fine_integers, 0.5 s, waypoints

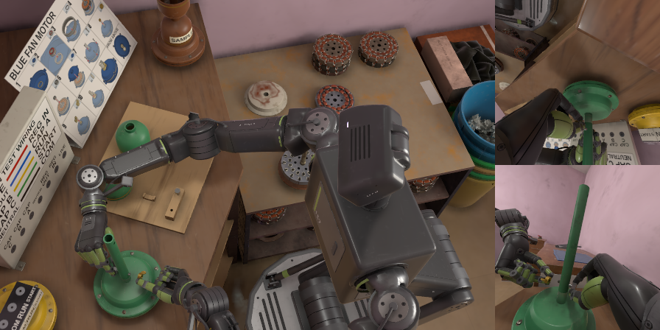R 584 -80 116, -22 71 -67, 40 69 60, 3, tips 16 33 124, 16 57 126, 6 45 62, -10 43 56, -22 41 51. L 522 -33 107, 82 -56 -11, 31 27 91, 0, tips 15 -39 125, 16 -54 126, 7 -43 68, -10 -42 60, -22 -40 55. Base. Camera 431 459 1433, -15 -48 -86, -97 25 3
58406,-8030,11628,-4181,-25387,-10264,268,1571,3340,12432,1586,5725,12554,626,4489,6247,-1036,4303,5577,-2190,4137,5109,52219,-3266,10713,13095,10863,4284,0,1498,-3904,12520,1619,-5381,12621,658,-4346,6802,-1018,-4184,6011,-2161,-4004,5490,0,0,0

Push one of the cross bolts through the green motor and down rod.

57874,-7687,11628,-4285,-25349,-10288,0,1746,4525,12097,1821,4509,12140,622,4488,6233,-1059,4336,5549,-2114,4037,5197,52212,-3272,10718,13095,10862,4286,0,1562,-4606,12321,1647,-5049,12478,655,-4344,6810,-1030,-4190,5998,-2119,-4001,5509,4,4,5
